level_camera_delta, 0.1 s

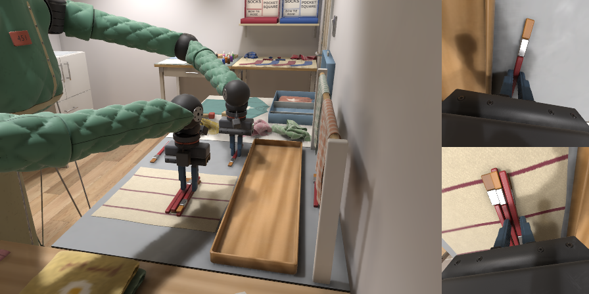R -92 459 850, 0 100 0, 98 0 -22, 21. L 47 481 1127, 0 100 0, -96 0 27, 11. Base. Camera 494, 0 38 93, 100 1 0

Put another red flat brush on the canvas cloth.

R501496499500500500500 L500498500500500500497
